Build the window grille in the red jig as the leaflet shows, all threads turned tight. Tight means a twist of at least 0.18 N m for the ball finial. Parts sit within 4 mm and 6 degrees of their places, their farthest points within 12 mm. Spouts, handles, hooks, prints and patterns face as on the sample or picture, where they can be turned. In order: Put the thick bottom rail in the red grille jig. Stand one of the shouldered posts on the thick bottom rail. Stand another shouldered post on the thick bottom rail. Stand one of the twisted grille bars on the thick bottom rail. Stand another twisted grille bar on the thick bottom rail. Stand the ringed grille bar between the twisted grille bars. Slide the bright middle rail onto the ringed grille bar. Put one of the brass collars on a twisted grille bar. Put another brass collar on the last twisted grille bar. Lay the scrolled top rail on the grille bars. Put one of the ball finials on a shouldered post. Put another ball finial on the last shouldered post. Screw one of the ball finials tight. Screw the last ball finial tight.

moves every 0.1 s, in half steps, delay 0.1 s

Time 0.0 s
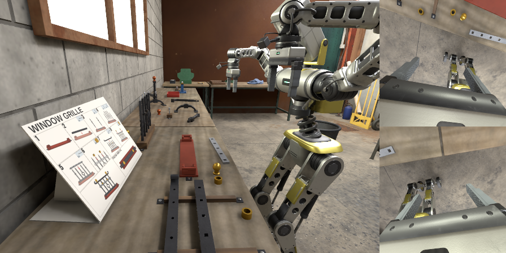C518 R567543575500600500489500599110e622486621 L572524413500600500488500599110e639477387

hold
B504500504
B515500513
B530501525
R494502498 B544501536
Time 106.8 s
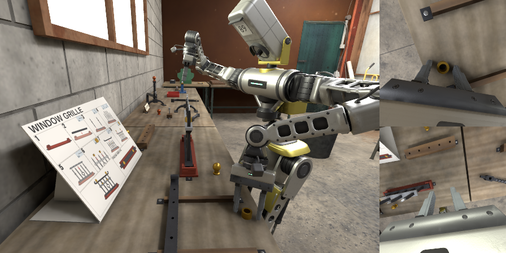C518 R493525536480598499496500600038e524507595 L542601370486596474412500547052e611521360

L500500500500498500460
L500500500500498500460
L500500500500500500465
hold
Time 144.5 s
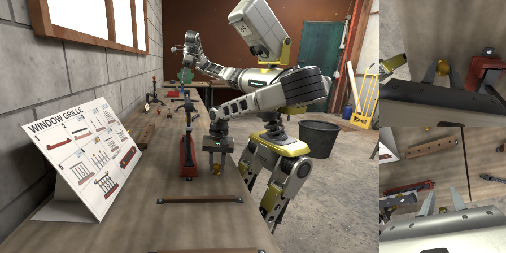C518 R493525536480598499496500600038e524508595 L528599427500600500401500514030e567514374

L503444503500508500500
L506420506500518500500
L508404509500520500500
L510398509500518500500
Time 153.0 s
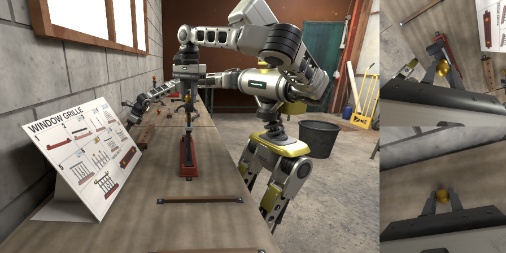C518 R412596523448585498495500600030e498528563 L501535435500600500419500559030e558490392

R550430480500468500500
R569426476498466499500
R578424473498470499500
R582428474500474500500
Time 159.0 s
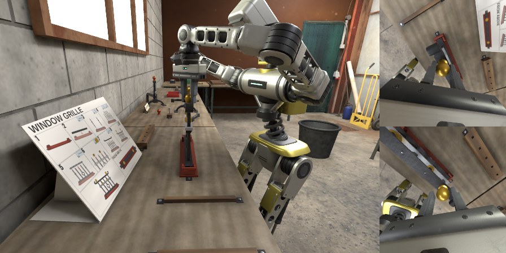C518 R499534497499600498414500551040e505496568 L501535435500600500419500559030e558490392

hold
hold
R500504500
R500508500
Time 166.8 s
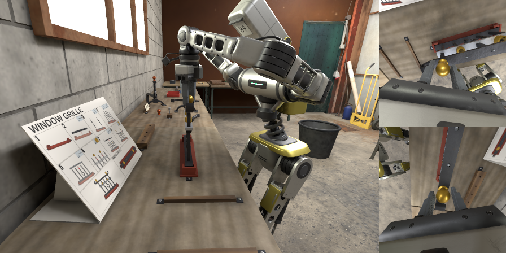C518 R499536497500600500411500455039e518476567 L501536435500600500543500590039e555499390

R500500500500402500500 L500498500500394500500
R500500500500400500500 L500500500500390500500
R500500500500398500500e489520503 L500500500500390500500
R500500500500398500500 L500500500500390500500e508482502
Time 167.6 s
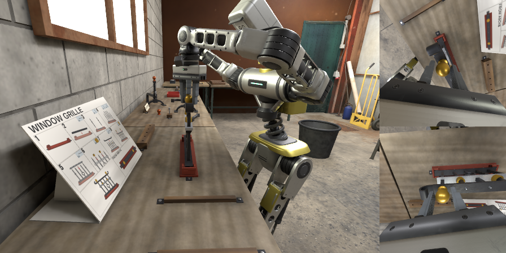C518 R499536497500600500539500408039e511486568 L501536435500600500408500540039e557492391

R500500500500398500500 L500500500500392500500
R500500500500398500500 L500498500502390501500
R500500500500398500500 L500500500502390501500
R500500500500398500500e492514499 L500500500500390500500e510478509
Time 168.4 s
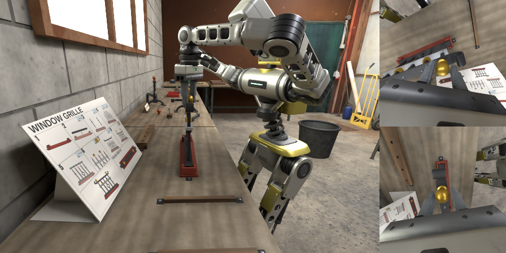C518 R499536497500600500595500532039e507493568 L501536435500600500464500407039e561483394

R500500500500398500500 L500500500500392500500
R500502500500398500500 L500500500500392500500e509474518
R500500500500398500500e494512498 L500500500500390500500
R500500500500398500500 L500500500500390500500
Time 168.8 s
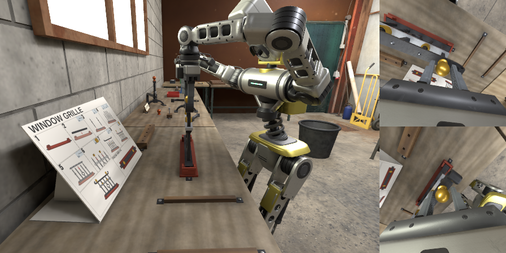C518 R499536497500600500555500583039e505496568 L501536435500600500533500406039e562480396

R500500500500398500500 L500500500500390500500
R500500500502398501500e493512496 L500500500500390500500
R500500500500398500500 L500500500500390500500
R500500500500406500500 L500498500500398500500
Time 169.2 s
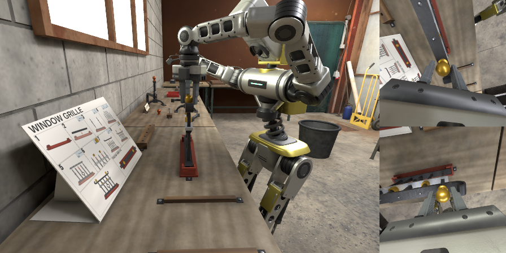C518 R499536497500600500483500599039e504499567 L501536435500600500591500459039e564475400

R500500500500440500500 L500500500500436500500
L500500500500476500500
hold
R500500500500500500461 L500500500500500500461
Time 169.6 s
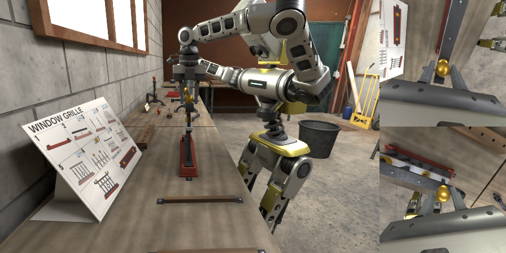C518 R499536497500600500442500581039e503501567 L501536435500600500600500507039e565472403

hold
hold
hold
hold
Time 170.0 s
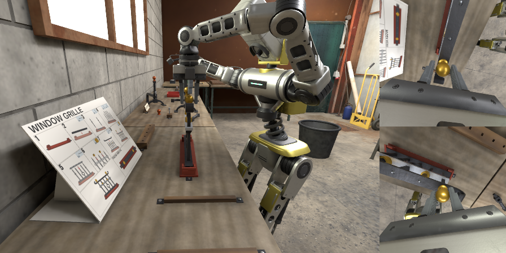C518 R499536497500600500441500581030e503501567 L501536435500600500600500507034e565472403

hold
R500500500500508500500 L500500500500508500500
R500502500500546500500e506488502 L500500500500546500500e497506495
R500502500500586500500 L500500500500586500500
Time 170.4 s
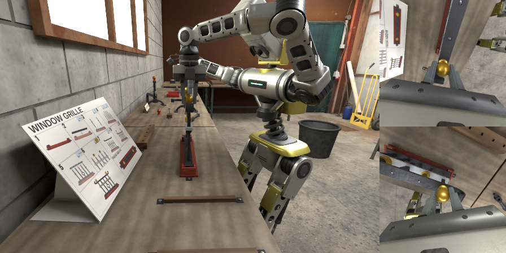C518 R499536497500600500443500582030e503501567 L501536435500600500600500505030e565472403

R500502500500606500500 L500500500500606500500
R500502500500610500500e508484502 L500500500500610500500
R500502500500612500500 L500500500500612500500
R500502500500612500500 L500500500500612500500
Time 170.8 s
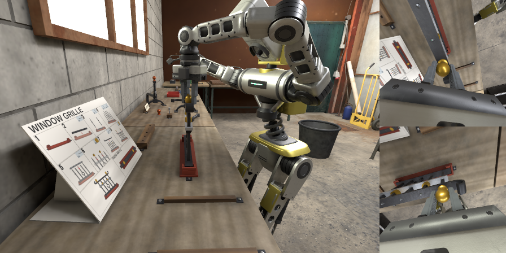C518 R499536497500600500520500598030e505497567 L501536435500600500572500431030e563478398

R500502500500610500500e510482503 L500500500500610500500
R500502500500610500500 L500500500500610500500e493518489
R500502500500612500500 L500500500500612500500
R500502500498612499500 L498500499500612500500
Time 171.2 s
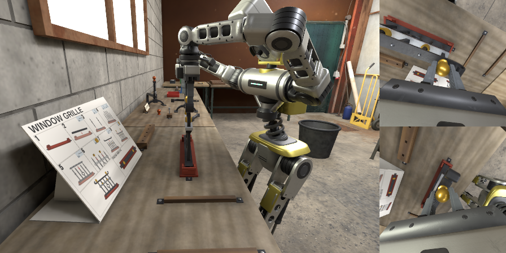C518 R499536497499600500579500561030e506494568 L501536435500600500510500400030e562481395

R500502500498610499500e510482503 L498500499500610500500
R502502501500610500500 L500500500500610500500
R502502501501612498500 L500500500500612500500
R502502501499612497500e512482502 L500500500500612500500
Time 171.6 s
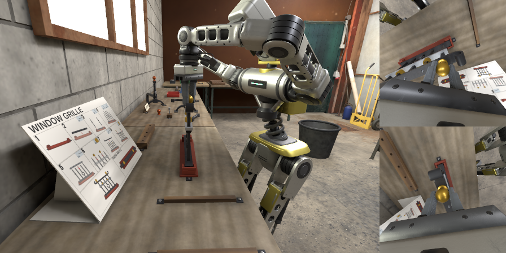C518 R499536497499600500597501474030e508489568 L501536435500600500427500432030e559487392

R500502500498610499500 L500500500500610500500
R500502500500610500500 L500500500500610500500e495514496
R500502500500612500500 L500500500500610500500
R500502500498612499500e513482500 L500500500500612500500
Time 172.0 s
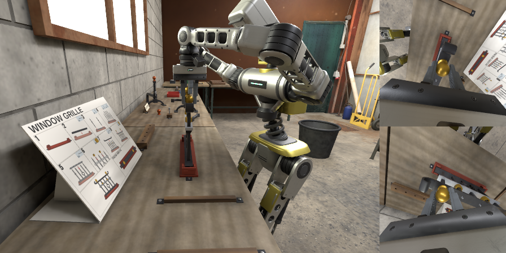C518 R499536497499600500556501417030e511486568 L501536435500600500400500496030e558490392

R500502500498610499500 L500500500500612500500
R500502500500610500500e516476497 L500500500500610500500
R501502498500612500500 L500500500500610500500
R501502498500612500500 L500500500500612500500
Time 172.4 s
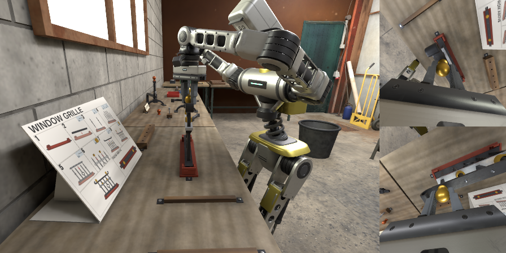C518 R499536497500600500468500405030e514480568 L501537435500600500436500577030e556495390

R500502500498610499500e518476495 L499500502500612500500e496510499
R500502500498610499500 L499500502500612500500
R500502500500610500500 L500500500500610500500
R501502498500604500500 L500500500500604500500
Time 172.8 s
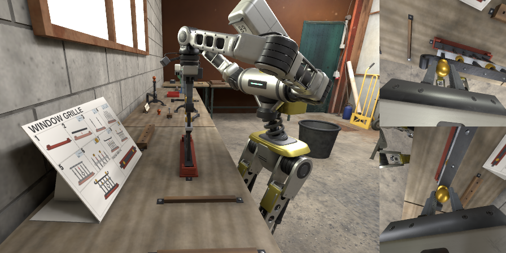C518 R499536497500600500409500458030e518475566 L501537435500600500513500599030e555498390

R501502498500566500500 L500500500500566500500
R500502500500524500500
R500502500 L499500502500504500500
hold
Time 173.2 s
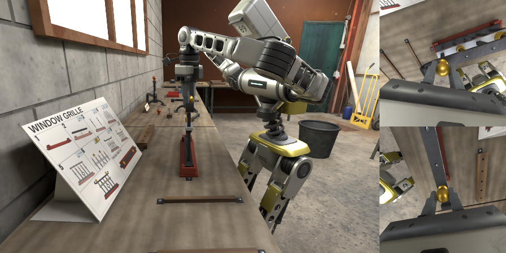C518 R499536497500600500400500496030e520473566 L501537435500600500550500587030e555499390

R500502500500500500500
L500500500
hold
R501502498500498500510 L500500500500500500510
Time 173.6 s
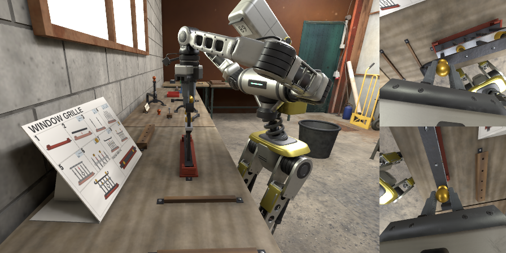C518 R499536497500600500400500497030e520473566 L501537435500600500550500587030e555499390

R501502498500498500509 L500500500500500500509
R500500500
hold
R500498500500492500500 L500500500500492500500
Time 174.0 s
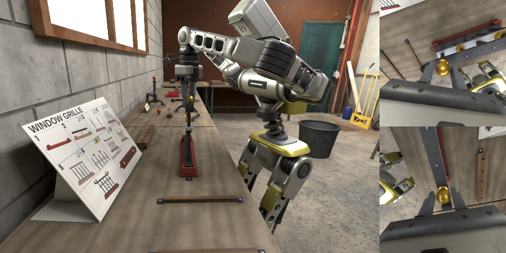C518 R499537497500600500400500497039e520473566 L501537435500600500550500587039e555499390

R500500500500454500500 L500500500500454500500
R500500500500414500500e486518506 L498500499500414500500e506484502
R500500500500394500500 L498500499500394500500
R500500500500390500500 L500498500500390500500
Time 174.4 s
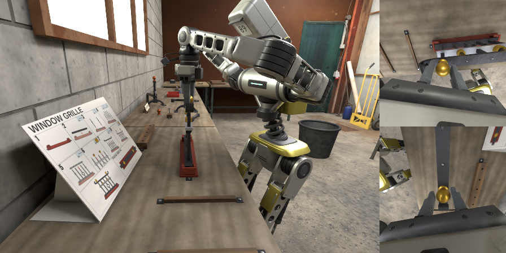C518 R499536497500600500406500465039e518476567 L501537435500600500520500598039e555498390

R500500500500390500500 L500500500502390501500
R498500499500390500500e484522503 L500500500500388500500
R500500500500390500500 L500500500500388500500
R500500500500390500500 L500500500500390500500e510478503
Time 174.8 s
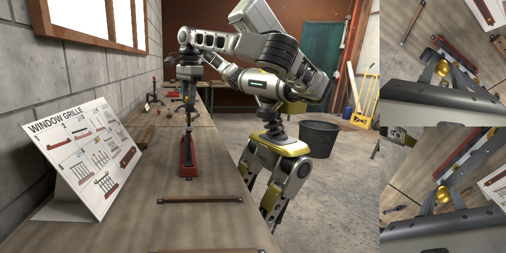C518 R499536497500600500470500405039e513482568 L501537435500600500434500576039e556494391

R500500500500390500500 L500500500500390500500
R500500500500390500500e489518501 L500500500500390500500
R500500500500390500500 L500500500500390500500
R500500500500390500500 L500500500499388502500
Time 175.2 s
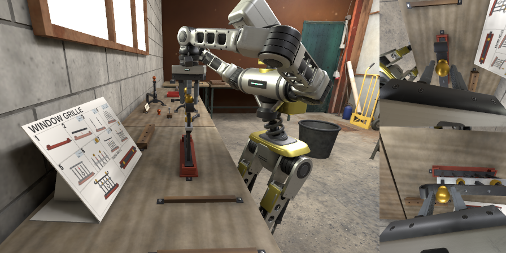C518 R499536497500600500539500408039e511486568 L501537435500600500401500515039e558491392

R500500500500390500500e490516499 L500500500499388502500
R500502500500390500500 L500500500502390501500e510476507
R500500500500390500500 L500500500502390501500
R500500500500390500500 L500498500500388500500
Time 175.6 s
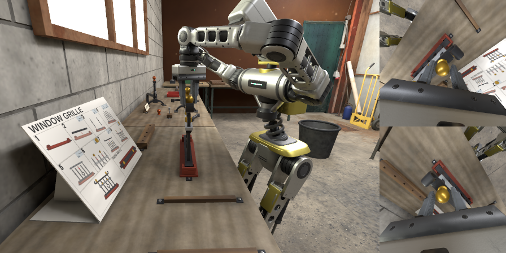C518 R499536497500600500594500465039e509489568 L501537435500600500422500438039e559487393

R500500500500390500500 L500500500500388500500
R500500500500390500500e492514499 L500500500500390500500
R500500500500390500500 L500500500500390500500
R500500500500390500500 L500500500500390500500
